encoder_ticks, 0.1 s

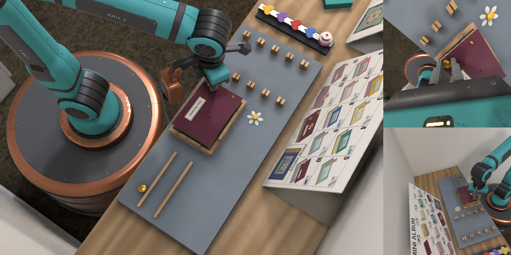R joints 4 -15 121 0 74 141, 487 -30 94, 0 0 -100, 58 -82 0, 20. Base. Camera 584 -568 1140, -11 36 -93, 98 17 -5
2094,1873,3428,2048,2889,3650,20,0,0,2048

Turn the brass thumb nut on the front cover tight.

2094,1873,3427,2047,2890,3792,35,0,0,2048
